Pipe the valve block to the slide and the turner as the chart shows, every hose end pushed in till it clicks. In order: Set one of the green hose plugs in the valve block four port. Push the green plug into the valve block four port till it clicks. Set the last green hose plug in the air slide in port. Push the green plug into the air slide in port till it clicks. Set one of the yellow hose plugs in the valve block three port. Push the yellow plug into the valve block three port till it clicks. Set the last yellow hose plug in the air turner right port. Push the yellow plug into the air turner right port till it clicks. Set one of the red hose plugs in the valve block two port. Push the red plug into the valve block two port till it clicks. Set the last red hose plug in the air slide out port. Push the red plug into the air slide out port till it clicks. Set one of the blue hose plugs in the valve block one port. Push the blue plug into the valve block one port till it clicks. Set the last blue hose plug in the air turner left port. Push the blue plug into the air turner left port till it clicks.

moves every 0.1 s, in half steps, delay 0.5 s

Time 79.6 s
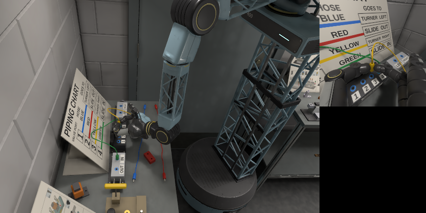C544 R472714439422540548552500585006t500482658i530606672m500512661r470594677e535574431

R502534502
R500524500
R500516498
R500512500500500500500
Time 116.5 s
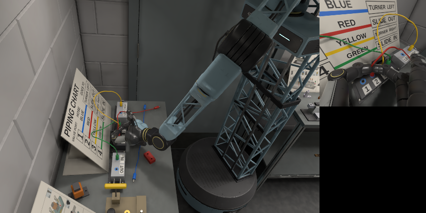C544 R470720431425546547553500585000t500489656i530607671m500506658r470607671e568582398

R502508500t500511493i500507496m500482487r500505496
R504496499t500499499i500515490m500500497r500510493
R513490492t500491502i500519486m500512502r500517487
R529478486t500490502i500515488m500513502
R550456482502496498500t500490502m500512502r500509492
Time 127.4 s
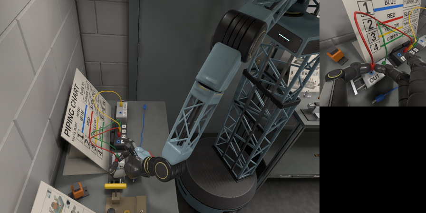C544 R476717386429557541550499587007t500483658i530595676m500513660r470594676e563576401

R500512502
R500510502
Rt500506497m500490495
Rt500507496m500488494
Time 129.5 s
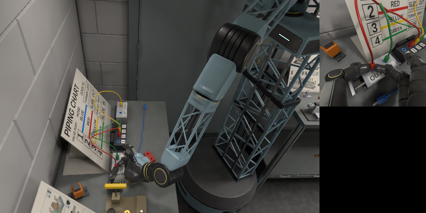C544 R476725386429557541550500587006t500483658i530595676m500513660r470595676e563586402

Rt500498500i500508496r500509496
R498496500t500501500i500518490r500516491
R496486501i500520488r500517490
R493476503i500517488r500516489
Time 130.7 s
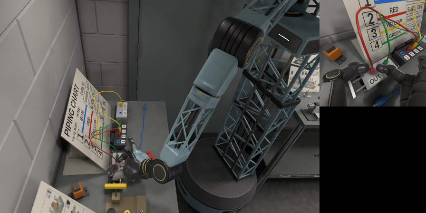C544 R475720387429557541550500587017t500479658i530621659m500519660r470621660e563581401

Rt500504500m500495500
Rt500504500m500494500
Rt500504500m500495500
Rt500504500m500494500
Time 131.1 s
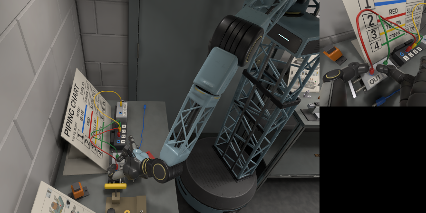C544 R474719387429557541550500587016t500479658i530624657m500519660r470625657e563580402

Rt500504500m500494500
Rt500505499m500494499
Rt500504497m500493496
Rt500512492i500494505m500480487r500497503
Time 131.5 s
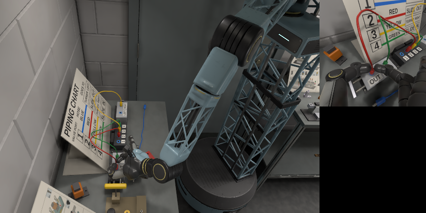C544 R474719387429557541550500587005t500484658i530624657m500513660r470625657e563580402

Rt500516489i500493506m500475482r500493506
R500502502t500513492i500493506m500480487r500492506
R500506502t500510495i500492506m500485491r500492506
R500514500t500509495i500492506r500492506
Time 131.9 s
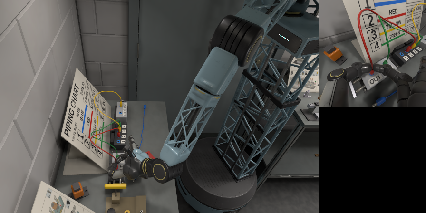C544 R474719387429557541550500587000t500486659i530624657m500509662r470625657e563580401

R502520500t500511493i500492506m500482488r500492505
R504524501t500513492i500492505m500480486r500492505
R504528503t500515490i500492505m500477483r500492505
R504530503t500514492m500479486r500492505
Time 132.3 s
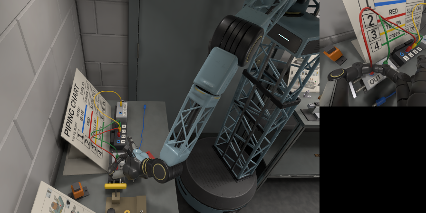C544 R474719387429557541550500587000t500488658i530618662m500506659r470619662e563580402

R504524501t500512494i500495502m500482489r500492504
Rt500509496i500499500m500485492r500497501
Rt500507497i500502499m500488494r500503498
Rt500505499i500506497m500492497r500508496
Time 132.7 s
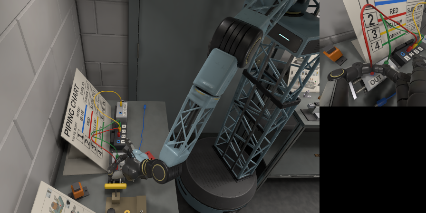C544 R474720386428556541550500587000t500488657i530609669m500506659r470609669e563582402

Rt500502500i500508495m500495499r500510495
R506520501i500507495r500508495
R504510501t500499500i500508494m500499500r500508495
R502498500t500495501i500511492m500506501r500511492
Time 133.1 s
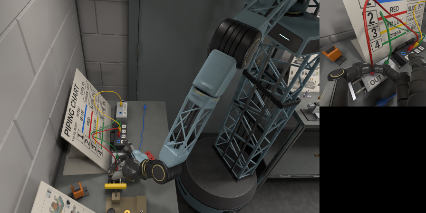C544 R474721387428557541550500587000t500489657i530602673m500507659r470600674e563583402

R512490502t500492501i500512491m500511501r500512490
R528482504t500493501i500510492m500510501r500508493
R551470508502498498500t500494500m500508500
R569460511505496495500t500499499i500502498m500501500r500503497e529432470
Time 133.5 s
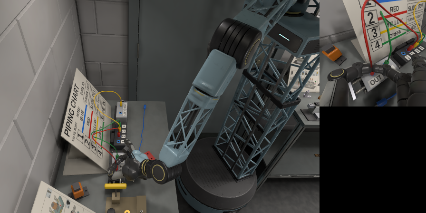C544 R474721387429557541550500587000t500488657i530610668m500507659r470610668e562583402

R569460513512488486500t500498500m500502500r500505496e524422478
R561466514518480477500t500496500m500504500e505422493
R556472515517474470500
R559478513509472469500
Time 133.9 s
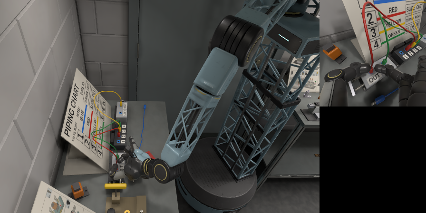C544 R476720387429557541549500587011t500482658i530623659m500516660r470620661e563579401

R553506500503472470500
R541538484498474471500
R522564479496476473500
R507572483496480477500
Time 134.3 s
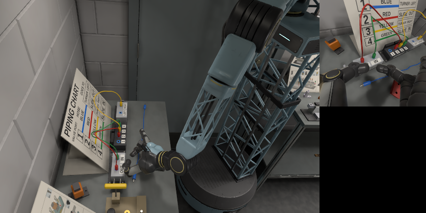C544 R490712389430561539541489591018t500479658i530624657m500520660r470622660e567564397

R501560492496488487500
R501542496
R500520498496498497500e501516496
hold
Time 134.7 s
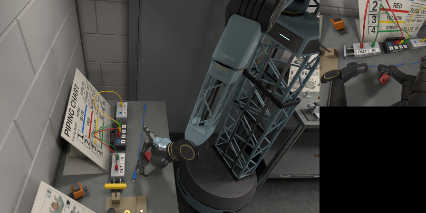C544 R501713389437573527518480596024t500476658i530625657m500523660r470623658e566553398

hold
hold
R500500500
hold
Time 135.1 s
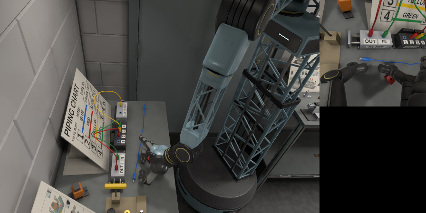C544 R502726386443579520507480598024t500476658i530625657m500523660r470623658e562560400

R493500503
R481502507500502500500
R466504511
R455508515
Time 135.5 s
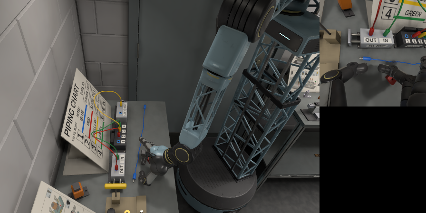C544 R502727386443580519506481598024t500476658i530625657m500523660r470623658e563561400

R449510516
R448516518500498500500
R460520512
R479524507
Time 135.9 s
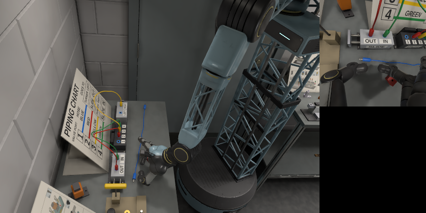C544 R500727387443580519507481598024t500476658i530625657m500523660r470623658e562561401

R494528501
R500530500
R500528498
R502522500
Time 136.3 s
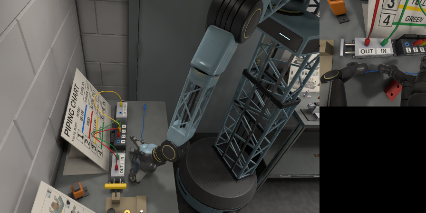C544 R490729390444580519507481598024t500476658i530625657m500523660r470623658e556565405

R506512499
R516504501
R526502502
R534500501
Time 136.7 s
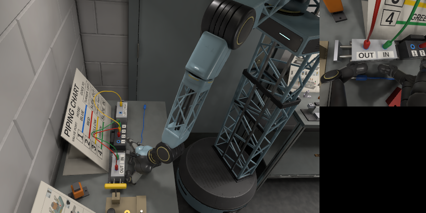C544 R487735391444580519506481598024t500476658i530625657m500523660r470623658e555571407

R538500502e522494479
R538500502e524490479
R538498500
R538498500
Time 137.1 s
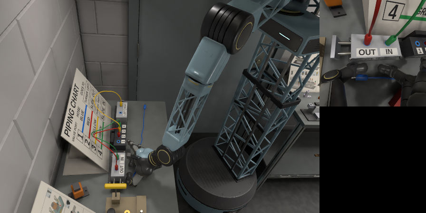C544 R489738391443580519506481598024t500476658i530625657m500523660r470623658e556574407

R532500501
hold
hold
hold
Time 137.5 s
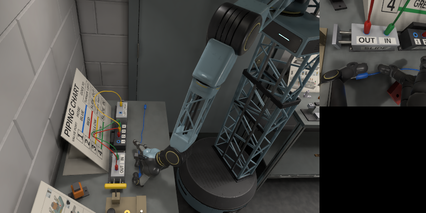C544 R496738391443580519506482598024t500476658i530625657m500523660r470623658e560572403

hold
hold
R500490500494500497500
R500478500485502492500
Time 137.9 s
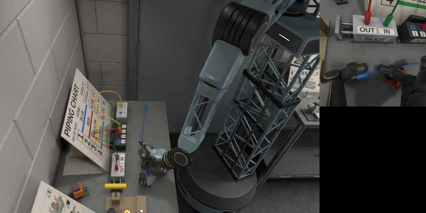C544 R502738391443580519506481598024t500476658i530625657m500523660r470623658e563571401

R500462502473506481500
R500454502464512472500
R499454504461520467500e416416582
R501458504461526463500e424428583
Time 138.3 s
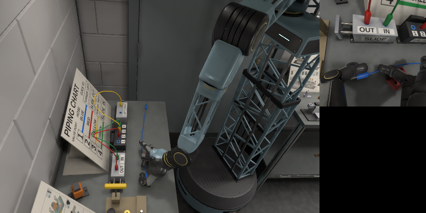C544 R502738391443580519506481598024t500476658i530625657m500523660r470623658e562571401

R504462503466530462500e434440581
R506464503470532463500e446452572
R503468505473536465500
R505470505475538466500
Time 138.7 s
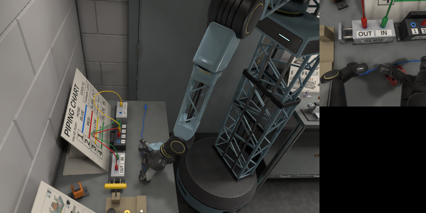C544 R503731390453588507510498600024t500476658i530625657m500523660r470623658e555558407

R506472501477540466500
R506474503479542466500
R504474503481542469500
R505476507483544469500
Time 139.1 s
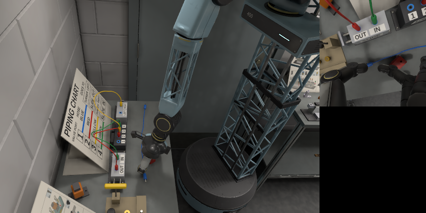C544 R504724391475597491532517593024t500476658i530625657m500523660r470623658e541546423

R507484507483546469500
R509494506482546471500
R505512505482548471500
R502524502482548471500
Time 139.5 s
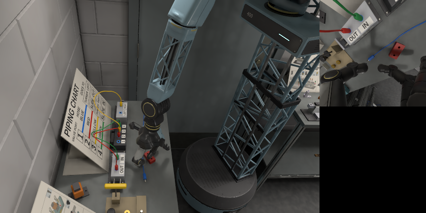C544 R506718391494598479562520576024t500476658i530625657m500523660r470623658e541541424

R500532500484546473500
R500534500485542477500
R500534500488530484500
R500530502493516493500
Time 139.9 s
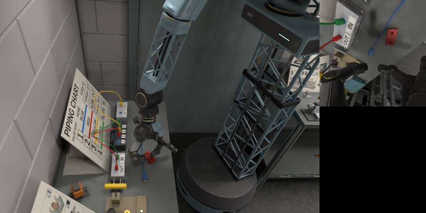C544 R507714392505594467586512549024t500476658i530625657m500523660r470623658e537540430

R500518500
hold
hold
hold
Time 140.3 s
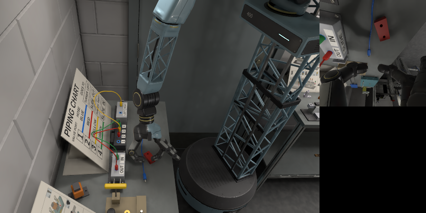C544 R508720392509588454599498517024t500476658i530625657m500523660r470623658e529548440

R496504485500504500500
R495514471500510498500
R494530463500520498500
R493542467500524498500e499542492
